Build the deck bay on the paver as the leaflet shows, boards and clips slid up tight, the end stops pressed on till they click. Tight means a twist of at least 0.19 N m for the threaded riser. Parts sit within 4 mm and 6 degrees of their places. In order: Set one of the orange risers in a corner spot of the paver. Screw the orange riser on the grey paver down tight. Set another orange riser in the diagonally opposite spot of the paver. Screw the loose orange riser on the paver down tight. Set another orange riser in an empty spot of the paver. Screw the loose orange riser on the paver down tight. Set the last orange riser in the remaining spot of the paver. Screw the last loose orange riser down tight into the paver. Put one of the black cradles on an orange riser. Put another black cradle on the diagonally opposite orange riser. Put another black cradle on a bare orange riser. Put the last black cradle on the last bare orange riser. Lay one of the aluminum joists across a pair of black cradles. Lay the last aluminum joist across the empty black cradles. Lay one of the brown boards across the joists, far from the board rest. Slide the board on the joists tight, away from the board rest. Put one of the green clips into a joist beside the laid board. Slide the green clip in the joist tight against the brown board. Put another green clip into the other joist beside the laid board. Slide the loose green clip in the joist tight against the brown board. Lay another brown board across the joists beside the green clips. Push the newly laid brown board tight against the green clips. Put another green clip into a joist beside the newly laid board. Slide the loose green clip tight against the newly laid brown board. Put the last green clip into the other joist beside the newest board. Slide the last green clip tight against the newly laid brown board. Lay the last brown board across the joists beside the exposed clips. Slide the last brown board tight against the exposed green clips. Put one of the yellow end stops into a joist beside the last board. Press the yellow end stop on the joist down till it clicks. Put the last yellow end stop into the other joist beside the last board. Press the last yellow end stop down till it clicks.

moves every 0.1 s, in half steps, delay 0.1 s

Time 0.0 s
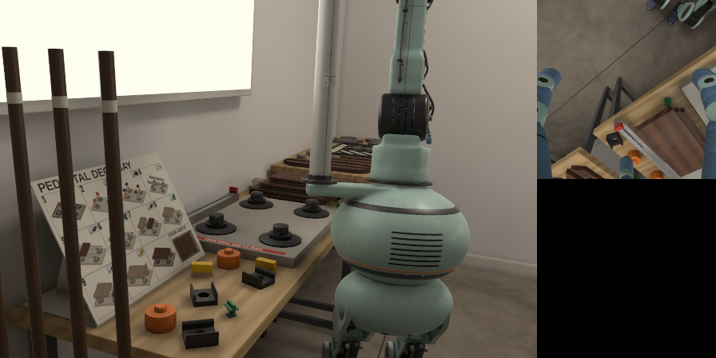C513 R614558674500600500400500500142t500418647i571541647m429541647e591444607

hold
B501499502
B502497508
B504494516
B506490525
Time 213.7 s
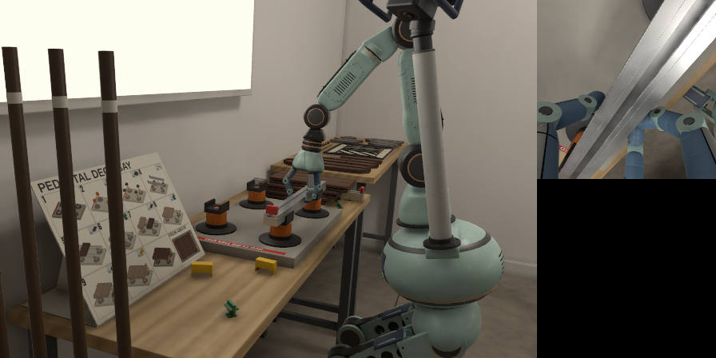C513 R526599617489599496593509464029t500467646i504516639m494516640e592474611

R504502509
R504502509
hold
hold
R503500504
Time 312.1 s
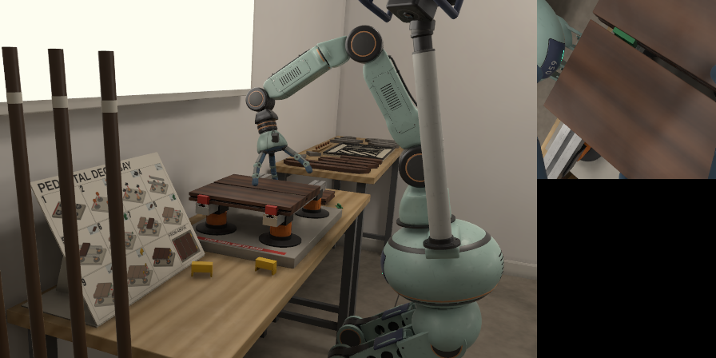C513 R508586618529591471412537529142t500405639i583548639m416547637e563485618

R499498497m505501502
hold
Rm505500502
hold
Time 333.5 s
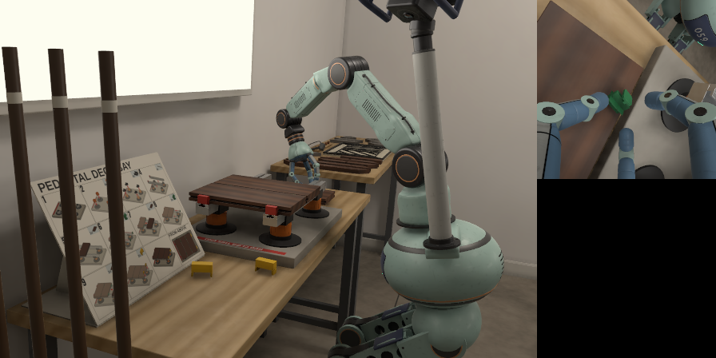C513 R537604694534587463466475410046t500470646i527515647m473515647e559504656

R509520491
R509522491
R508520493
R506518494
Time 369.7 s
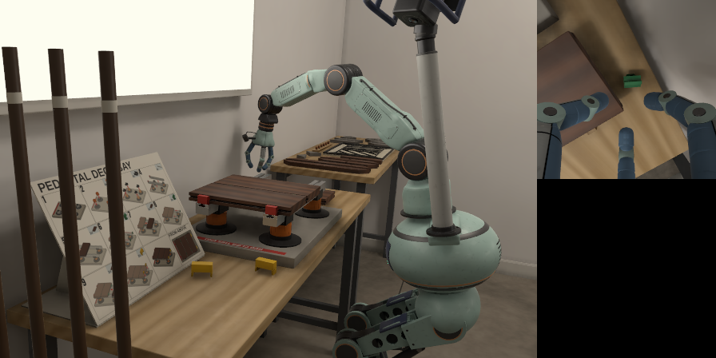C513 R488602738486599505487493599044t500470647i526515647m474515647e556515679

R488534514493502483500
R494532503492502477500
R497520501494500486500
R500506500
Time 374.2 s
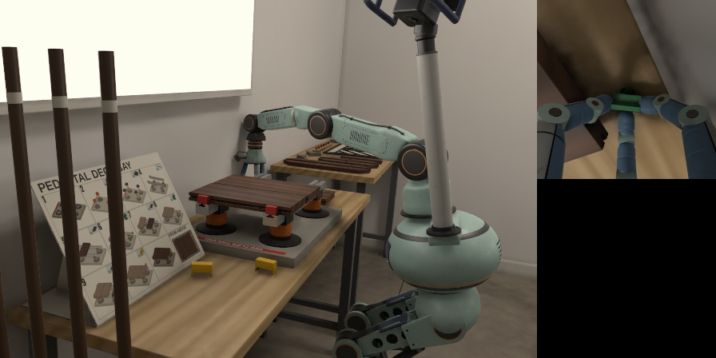C513 R486621742503599488483513598016t500476646i519513646m499500643e548549691

Rm502499499
Ri493492496
Ri493491496
R499490502502500505500t500512496i488488494m507497496
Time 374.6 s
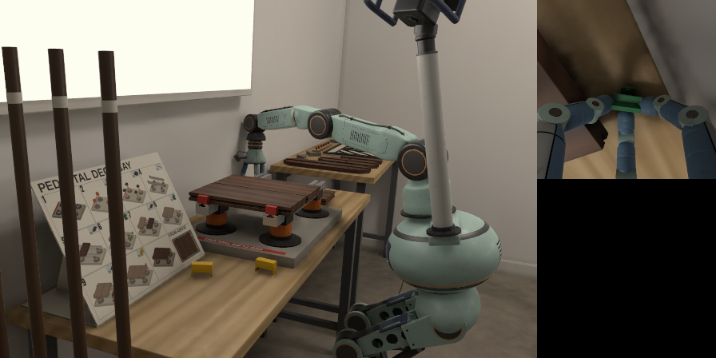C513 R486621742503599488483513598016t500476646i518513646m498500643e548549691

R501472503506500514500t500514495i486487492m509496495
R505458496509498518500i486486492
R509454482510494515500
R512456468510488507500t500513494i486485491m507495494
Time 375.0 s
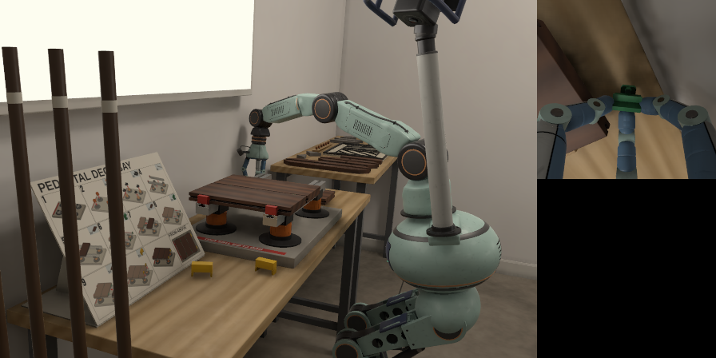C513 R487614740492599493480505598015t500477646i518513646m500500643e552529686

R515456454511482501500
R521452439512476495500
R527442419513470489500
R531438408513464484500i486485491m507496495
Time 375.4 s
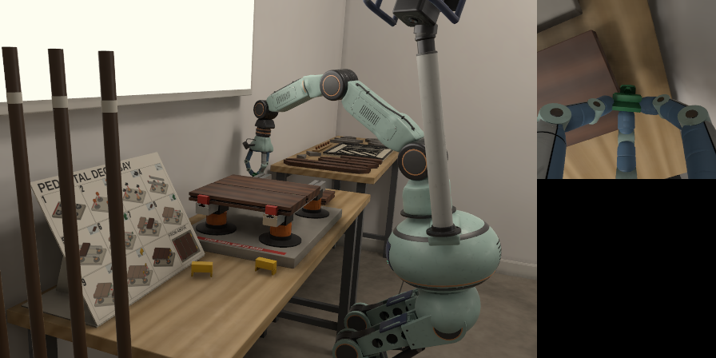C513 R491603728495600501462497593015t500477646i519513646m499500643e556509674

R532438401512462481500
R532442406510464481500
R528452417508470480500
R521468434507476483500i486484491m506497496
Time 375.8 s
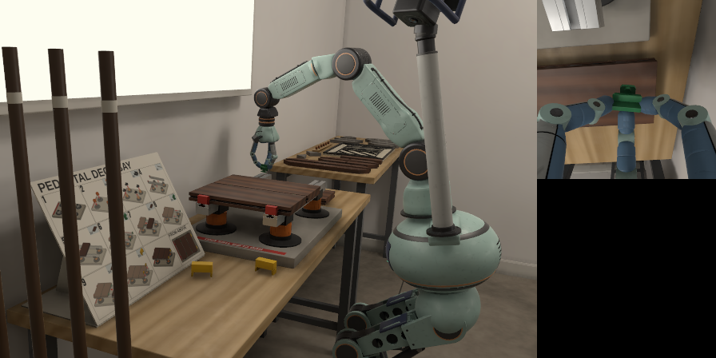C513 R498590708507599510439496579015t500477646i519512646m499500643e563495659

R516480448505480487500
R512494464501486489500
R506512480501492494500
R502518492499496497500
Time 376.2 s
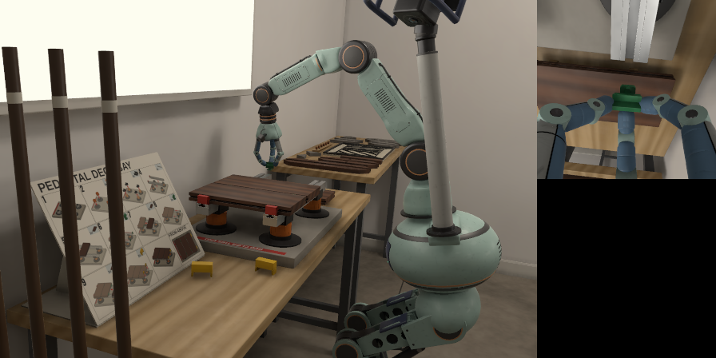C513 R501589700512598514430498572015t500477646i519512646m499500643e565492654

hold
R500502500i487483491m505497497
hold
hold
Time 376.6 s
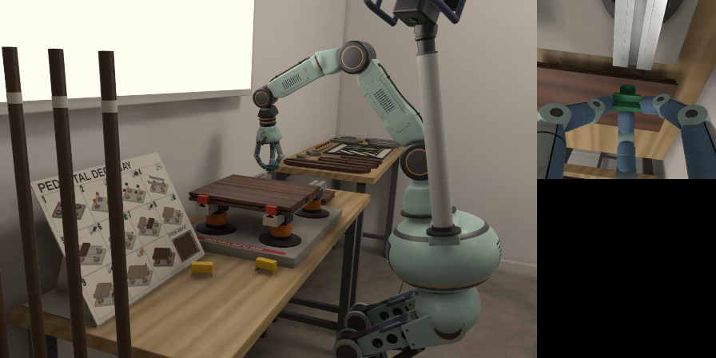C513 R501590699513598514430499571015t500476646i519512646m499500643e564492654

R497500492502504501500
R495502484504506500500m504498497
R492502480505504498500
R491502482504504500500
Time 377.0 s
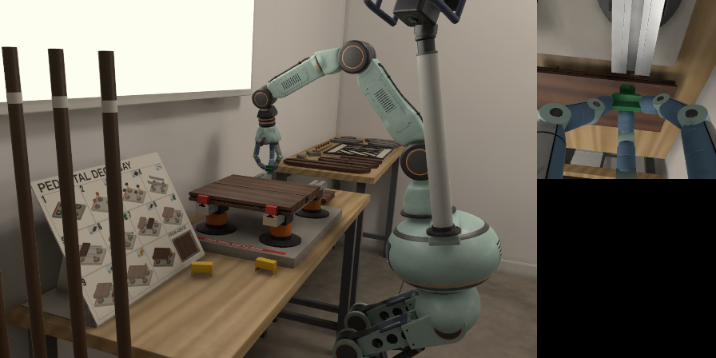C513 R500590696513598516432497573015t500476646i519512646m499500643e564492653

R494502486503504499500t500514494i486483490m504499498
R497500489
R496500491500502500500
R497502494
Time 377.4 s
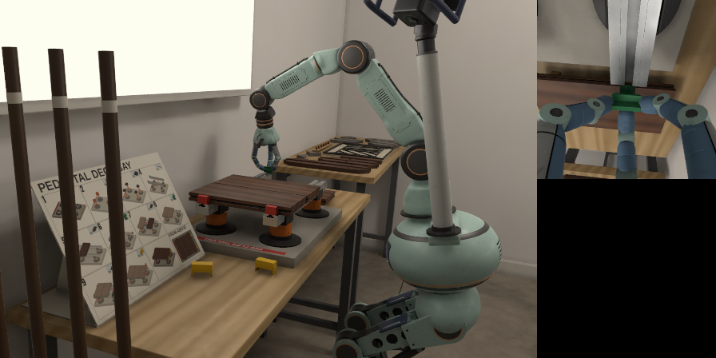C513 R499591694514598517433496574015t500476646i519512646m499500644e563492652

R499504497m503499498
R499504497
R499502497
R499502497m502499499
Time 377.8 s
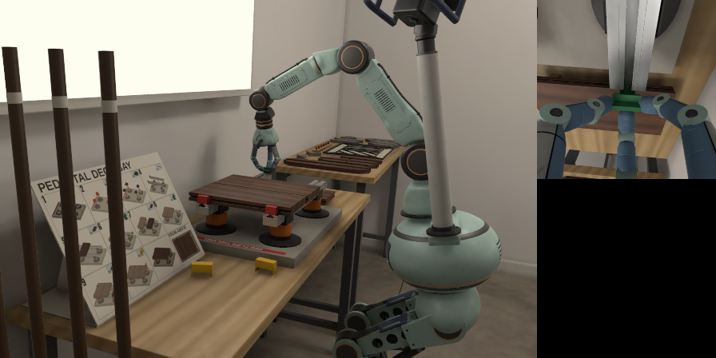C513 R499591693514598517433496575015t500476646i519512646m500500644e563493651

R499500497
R499498497
R499498497
hold
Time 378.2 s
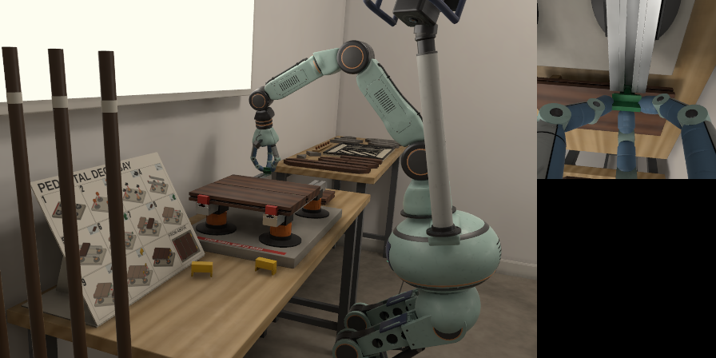C513 R499591693514598517433496575015t500476646i519512646m499500644e563492651

hold
hold
R499500497496500503500
R497500496493500505500
R497500496486500504500
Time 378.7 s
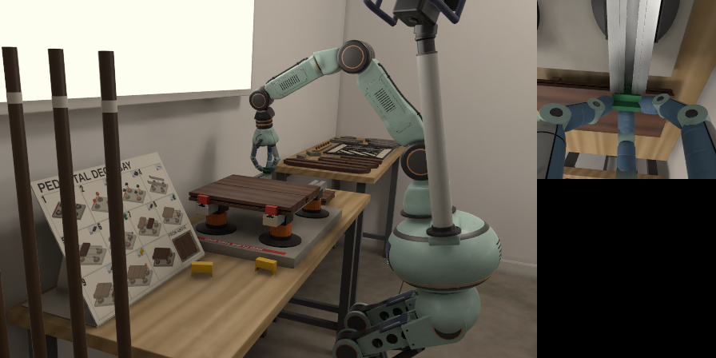C513 R499591692512598514434497575015t500476646i519512646m499500644e563492651

R498502495483500507500t501515493m501499499
R497502492485500508500
R496500491488500505500
hold
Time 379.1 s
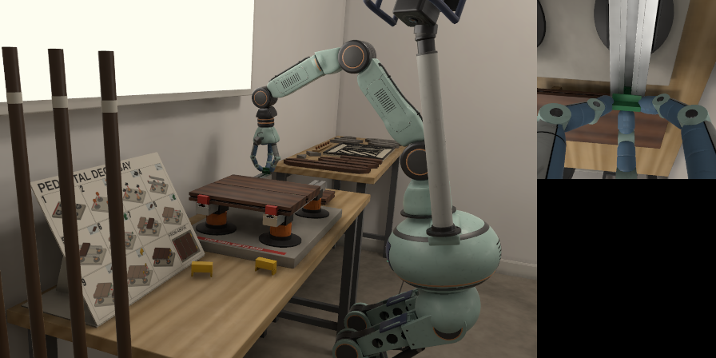C513 R498591690508600504434502575015t500477646i519512646m499500643e564492653

R497500496
R499500497
hold
R498500495
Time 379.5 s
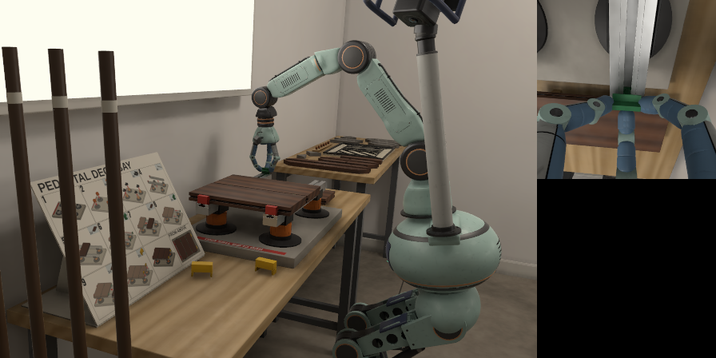C513 R498591690508600503434503575015t500477646i519512646m499500643e564492653

R492500477
R485500456497500501500
R476500438
R471500426497500501500
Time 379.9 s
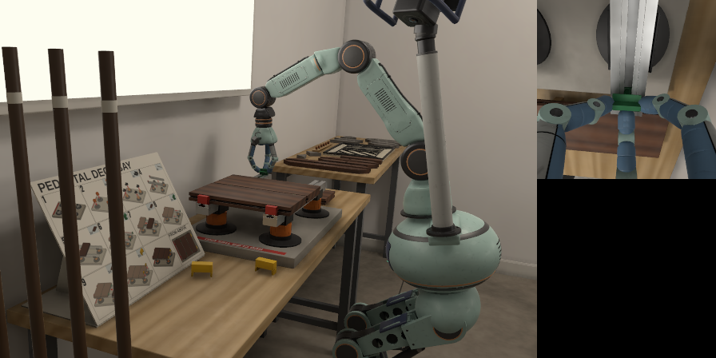C513 R495591682507600502434503575015t500477646i519512646m499500643e563492650

R470502421495500502500
R470502421
R469500422495500502500
R469500425
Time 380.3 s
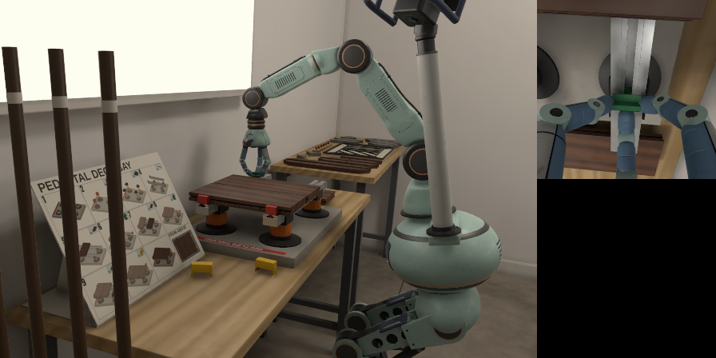C513 R488591665507600500433504574015t500477646i519512646m499501643e561493645

R476500438
R482500452497500501500
R489500474
R497500489497500501500
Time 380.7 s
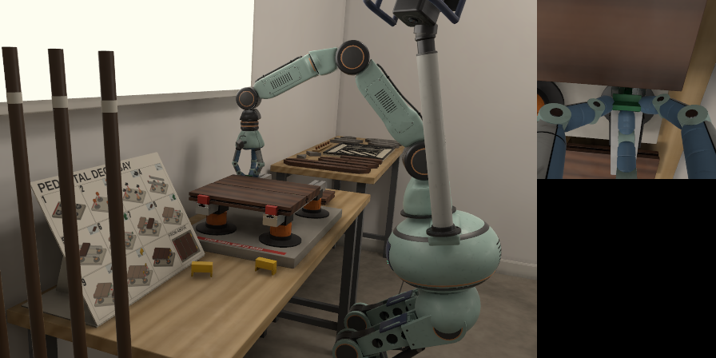C513 R484591655506600499433505574015t500477646i519512646m499501643e559493642

hold
hold
Rt500511495i489486493
Rt500504499i496495498m501500500
Rt500499500i501500500m499501500
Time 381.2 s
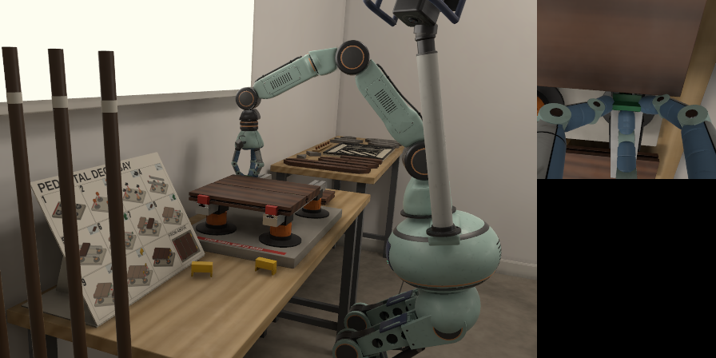C513 R484591655506600498433505574016t500477646i519512646m499501643e559493642

Rt500497500i503501500m497502500
Rt500495500i504502500m495503501
Rt500493500i506501500m480511502
Rt500495500i507501500m480511502
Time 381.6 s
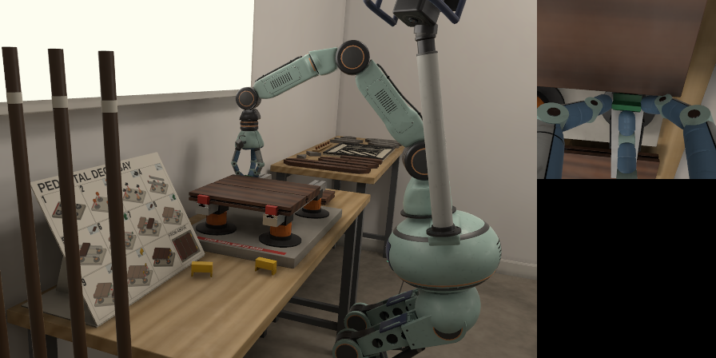C513 R484591654506600498433505574023t500472646i521514646m496503644e559493642

Rt500501500i507501500m484509502
R499500502t500504501i507501501
R503496506501502503500i507501501
R505492512503506506500
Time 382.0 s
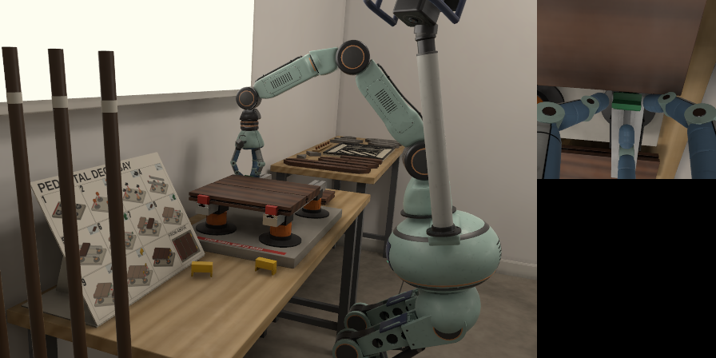C513 R484591655506600498434505575040t500472647i526515646m478513646e560493643

R509490514503508508500i500499501
R507490513503506508500t500507500i495498500m504498501
R503494506t500513500i489495500m509495501
Ri488494499m510494500
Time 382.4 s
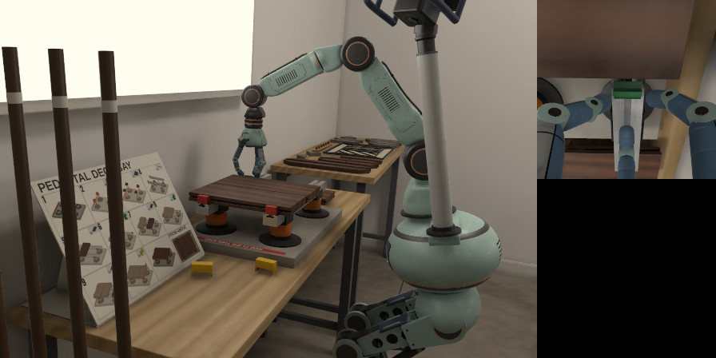C513 R485589658500600500437500578037t500476647i527515647m479513647e564490643

Rt500506500i489494500m505497500
Rt500505498i494497498m506496497
Rt500515492i483490490m518489489
Rt500503498i496498498m504498498
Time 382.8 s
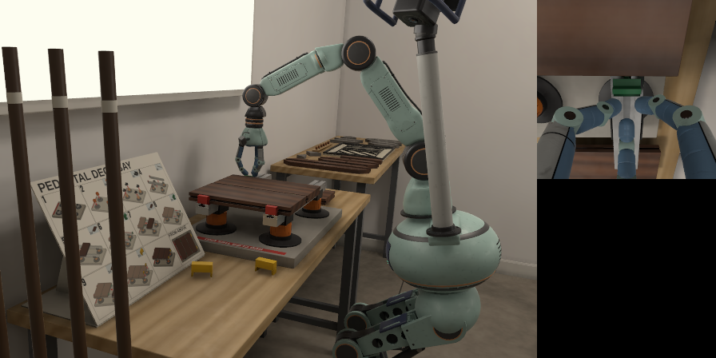C513 R486589658500600500437500578014t500487646i515508646m488507646e564490643

Rt500508496i488493494m510494494
R499500497500502500500t500507496i490495495m509494494
Rt500507497i492495496m508495495
Rt500493504i506504505m493504505
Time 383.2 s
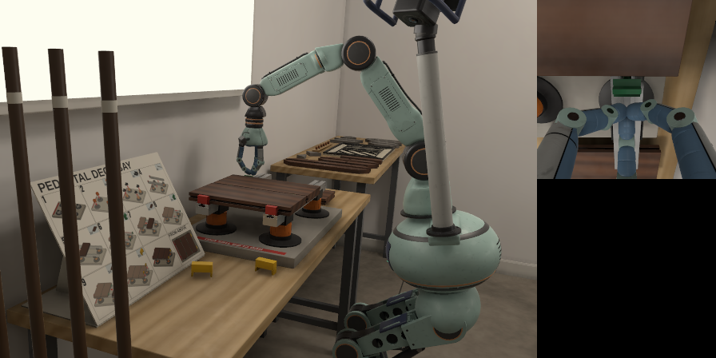C513 R485589657500600500437500578000t500493643i507504642m494503642e563490643

hold
R498500499m494503504
R499504497
R501508498t500499500
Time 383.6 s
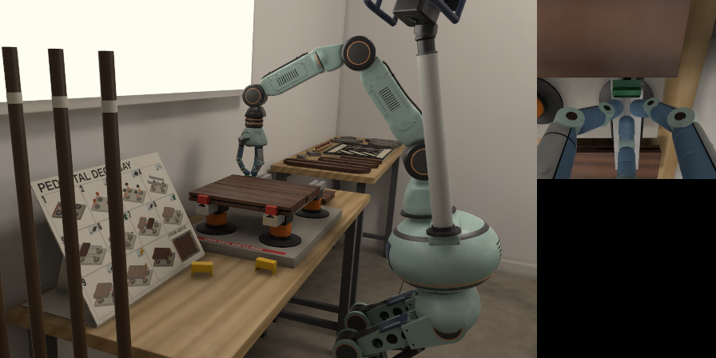C513 R485589657500600500438500578011t500486647i512507646m488507647e563490642

R500510500
R500510500
R497508496
R496504491
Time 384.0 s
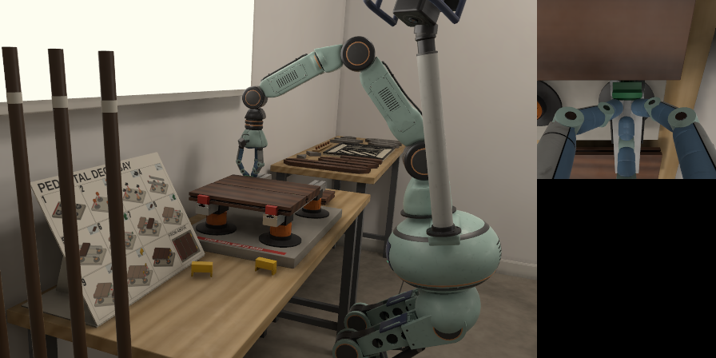C513 R485591657500600500438500578011t500487646i512508646m488507647e563491643

R493502487t500498501i501499500
R494502486t500497501
R494502486
R493500487t500497501
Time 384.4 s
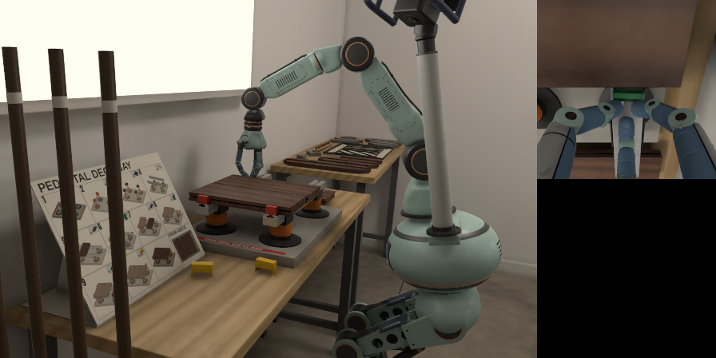C513 R485591655500600500437500578011t500487646i511508646m488507647e562491642

R496500491t500497501i503498501
Rt500496501
Ri504498501
hold
Rt500496502i505497502
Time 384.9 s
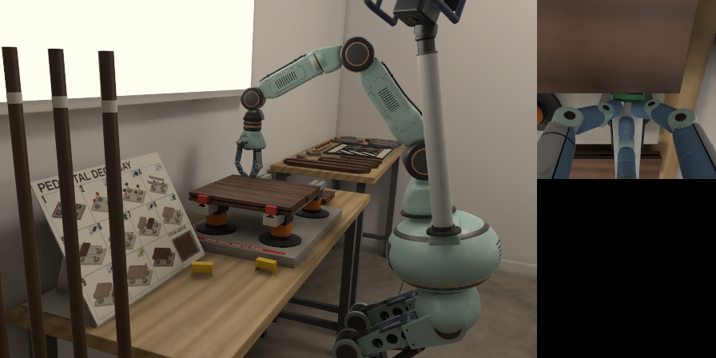C513 R484591654500600500437500578011t500487646i510508646m488507647e562491642

R497496496
R498492499t500495502i506497502
R496488498i506497501
R497486496
R496490495i506497500
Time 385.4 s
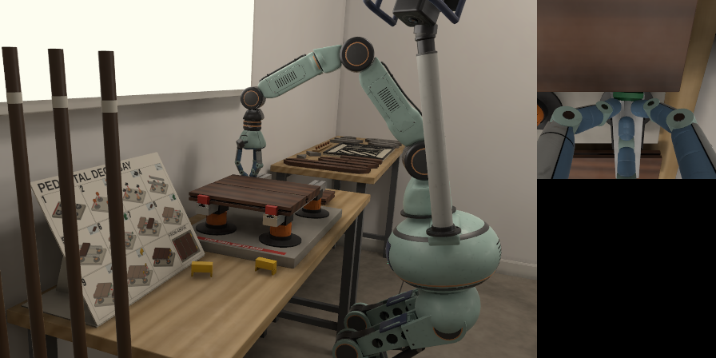C513 R484591654501600500438500578013t500484647i511508647m488507647e562491642

R496494495t500498501
R495498497t500499501
R495502497i506496500
R496502495t500499501i506496500
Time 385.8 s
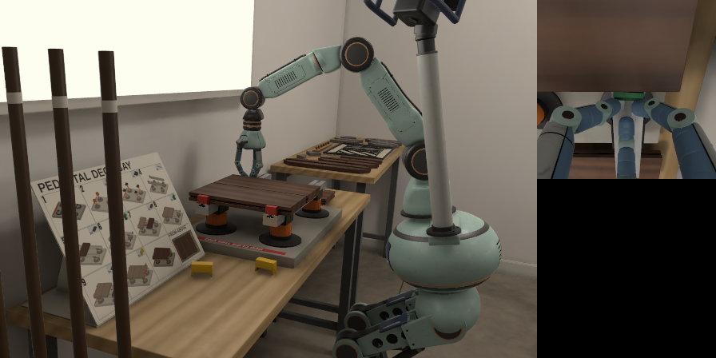C513 R484591654501600500438500578013t500484647i512508647m488507647e562491642

R495502493
hold
R497500494t500499501
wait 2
R499480497t500498500
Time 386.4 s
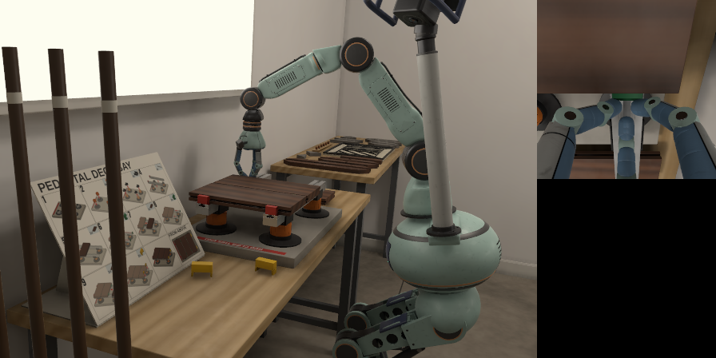C513 R484591654500600500438500578012t500486647i513507646m488507647e562491642

R501464503500498500500
R509458516498496499500t500500499
R521462529496494498500i502497500
R533486540497490494500t500501500i497502500
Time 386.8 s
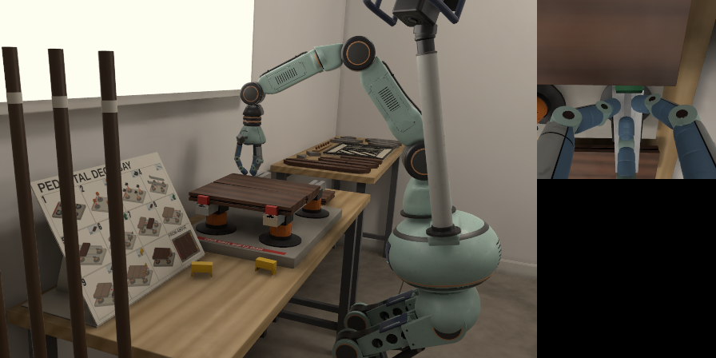C513 R486585656501600499436501577015t500484647i517504647m488507647e565489642

R541498551496486491500t500501500i496503500
R552506564495482488500
R564512577492478485500
R572516583491476484500i499500500
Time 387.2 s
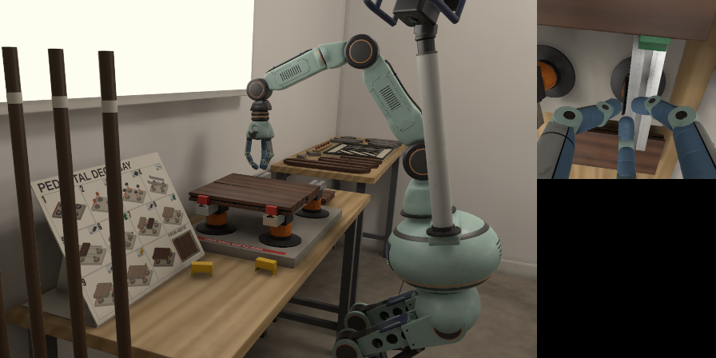C513 R496585669509599496428510568013t500485647i514507647m488507647e567489647

R572520583491478484500
R572522583491478484500
R572522586491476484500
R569522584491476484500
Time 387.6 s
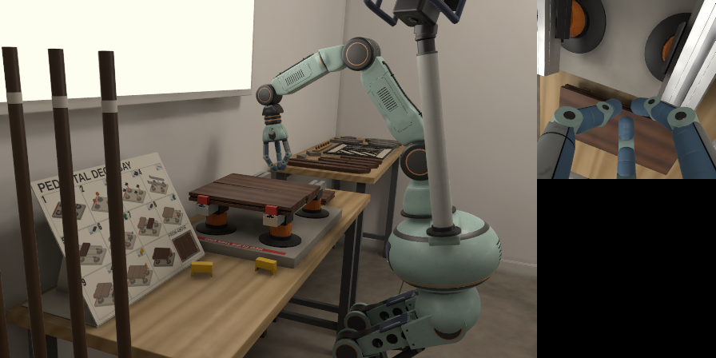C513 R513589687522597490419524553013t500485647i513507647m488507647e567491655

R566522580488478485500
R557522564489482487500
R541518547494488490500
R531518536497490494500
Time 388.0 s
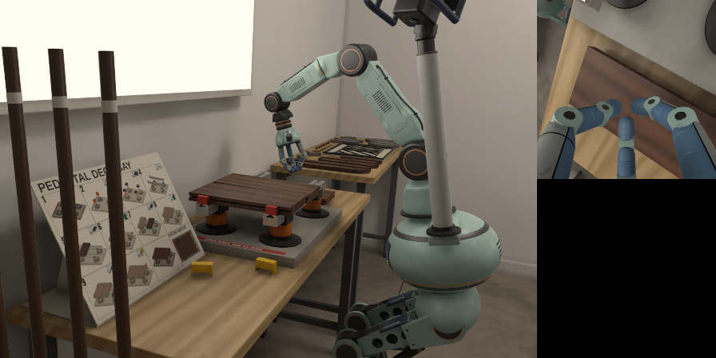C513 R526594703533593486415536538013t500485647i513507647m488507647e565495664

R525522529497492494500
R518526521497494496500
R510528512499496497500
R503518504
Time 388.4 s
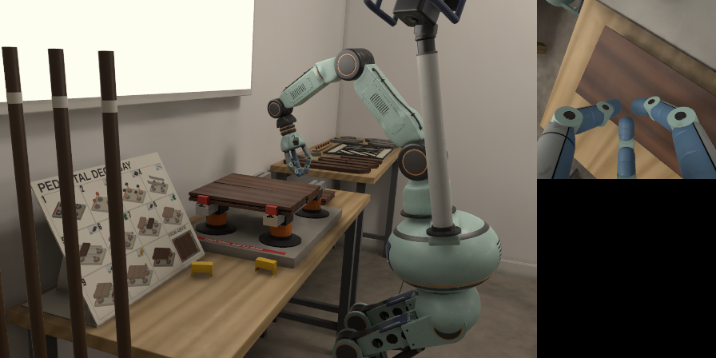C513 R531599709537592485414540533013t500485647i513507647m488507647e564499667

R500504500500500500500
R500500500
hold
Rt500499500i500501500m499501500
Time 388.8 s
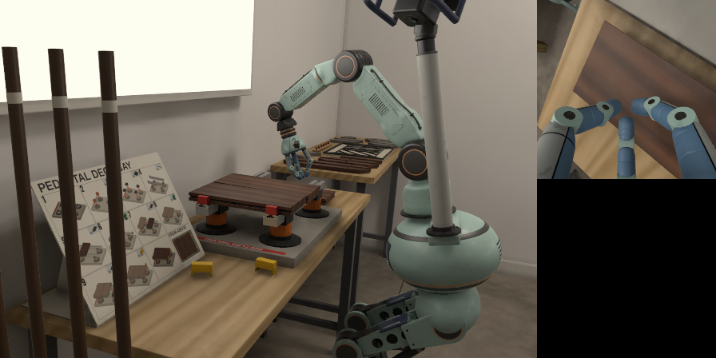C513 R532600709538591486414541532013t500485647i513507647m488507647e564499668

Rt500486504i512508504m487508504
Rt500453505i540524505m459524505
Rt500426492i567539492m433539492
Rt500426479i569540478m430540478
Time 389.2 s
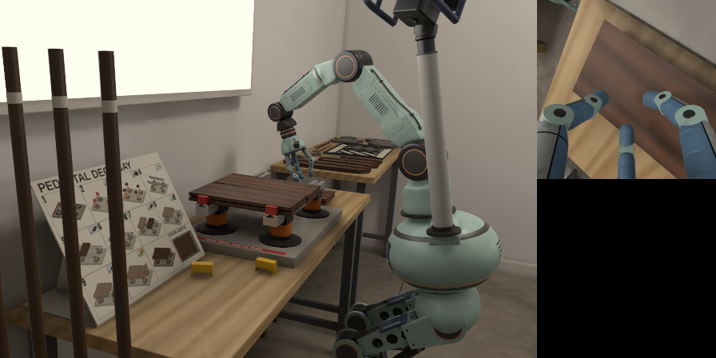C513 R532600709538591486414541532094t500442652i547527653m453527653e564499668

Rt500449476i549528476m451528476
Ri525514482
Ri509505492
Rt500490493
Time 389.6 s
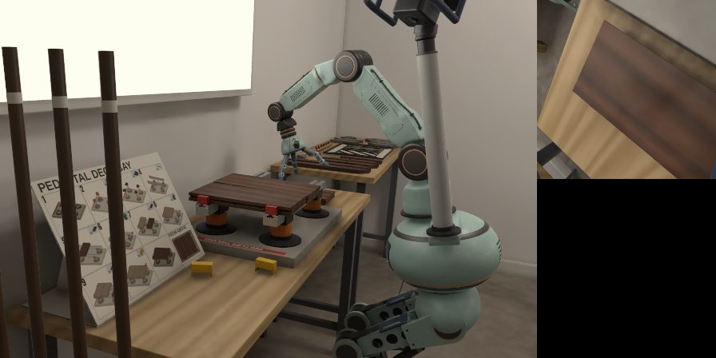C513 R532600709538591486414541532142t500397633i595555630m405555630e564499668

Rt500492493
Rt500499497
Rt500504502i499499501m501500500
R500512500t500513510i489493508m511493508
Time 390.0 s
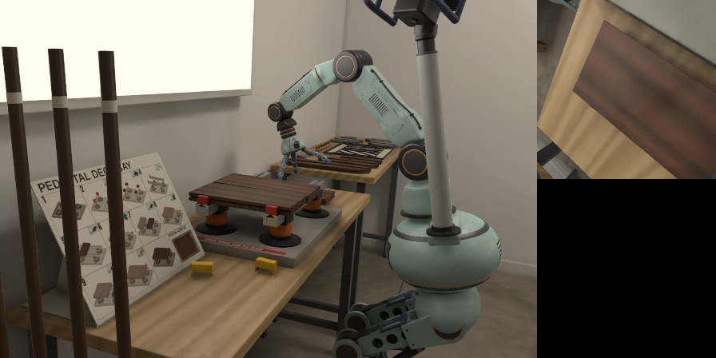C513 R532600709538591486414541532142t500392627i595555629m405555629e564499668

R503530499
R504538500500502500500t500506505i490495507m510494507
R502536501t500504503i497499502m502499501
R502532501t500501500i498499501m503499502
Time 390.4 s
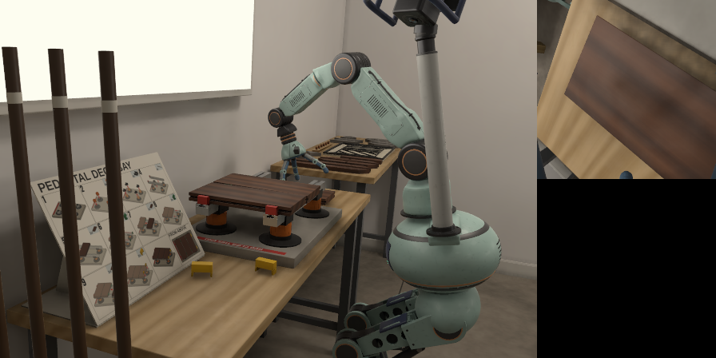C513 R532607709538591485415541533142t500402636i584549637m416548637e562501669

R500530500t500507503i491495505m510495505
R500528500t500501500i498499501m502499501
R500526500t500506504i490494506m509494505
R501520498t500512506i482489508m517490507
